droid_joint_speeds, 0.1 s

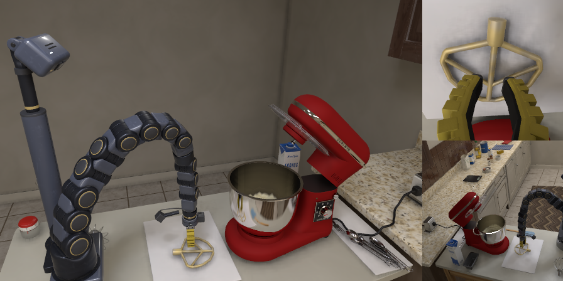R joints -29 14 10 30 -46 7 -110, 320 145 72, 1 0 -100, 19 98 0, 23. Camera 141 -683 811, 26 87 -42, 96 -28 0

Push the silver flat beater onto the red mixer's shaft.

[0.05, 0.12, -0.20, 0.01, 0.05, -0.16, 0.19, 0.76]
